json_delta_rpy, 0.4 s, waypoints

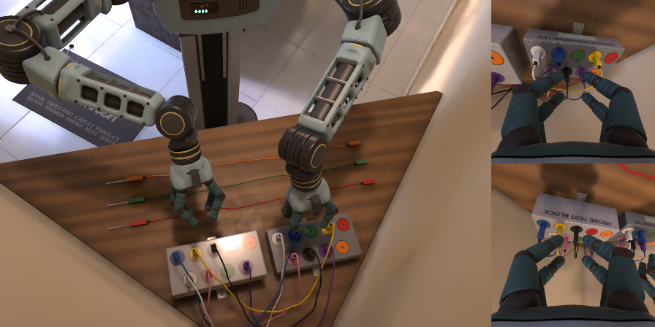R 588 -135 162, 62 5 -78, -18 98 -8, 26, tips 19 -21 131, 19 21 131, -19 22 131, -19 -21 131. L 648 98 145, 38 16 -91, -15 98 11, 26, tips 19 21 131, 19 -21 131, -19 -22 131, -19 22 131. Base. Camera 819 -126 906, -40 13 -91, 22 98 5

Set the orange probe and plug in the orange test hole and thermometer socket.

{"right": {"position": {"x": -49.7, "y": -38.2, "z": 16.0}, "rotation": {"roll": -15.0, "pitch": 17.7, "yaw": 12.8}, "thumb": {"thumb_x": 0.0, "thumb_y": 0.1, "thumb_z": -0.1}, "index": {"index_x": 0.0, "index_y": 0.1, "index_z": -0.1}, "middle": {"middle_x": 0.0, "middle_y": -0.1, "middle_z": 0.1}, "ring": {"ring_x": 0.0, "ring_y": -0.3, "ring_z": 0.5}}, "left": {"position": {"x": -59.9, "y": 50.5, "z": 28.8}, "rotation": {"roll": 11.1, "pitch": 19.7, "yaw": -16.1}, "thumb": {"thumb_x": 0.0, "thumb_y": 0.1, "thumb_z": 0.0}, "index": {"index_x": 0.0, "index_y": 0.0, "index_z": 0.2}, "middle": {"middle_x": 0.0, "middle_y": -0.2, "middle_z": 0.0}, "ring": {"ring_x": 0.0, "ring_y": 0.2, "ring_z": 0.1}}, "base": {"forward": 0.3, "left": 0.0, "turn_left": 0.0}}
